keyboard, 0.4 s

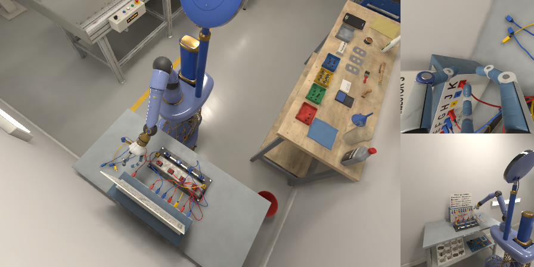R -331 1081 248, -54 60 -59, 45 80 40, 39, tips 0 -27 147, 24 14 147, -24 14 147. Base. Camera 1315, 7 92 38, 100 -7 0

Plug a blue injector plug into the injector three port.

> a76 f31 w23 k1 e18 l3 x1
